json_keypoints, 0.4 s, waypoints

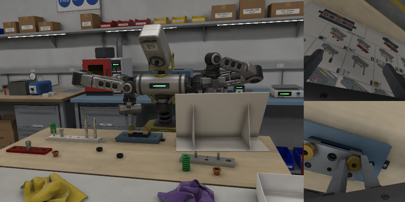R 308 -118 77, 0 0 -100, 48 -87 0, 25. L 270 300 207, 0 0 -100, -33 95 0, 110. Base. Camera 1576 312 467, -95 -23 -19, -23 97 -4
{"right": {"points": [308.4, -117.8, 196.7, 297.6, -98.6, 76.7, 319.3, -137.8, 76.8]}, "left": {"points": [269.7, 299.8, 327.1, 248.7, 361.7, 207.4, 291.2, 238.9, 206.9]}, "base": [0.0, 0.0, 0.000]}

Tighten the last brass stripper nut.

{"right": {"points": [308.8, -117.5, 197.4, 312.7, -108.7, 77.4, 304.2, -126.8, 77.5]}, "left": {"points": [270.7, 299.8, 327.1, 249.6, 361.8, 207.4, 292.1, 238.9, 206.9]}, "base": [0.1, -0.1, 0.000]}
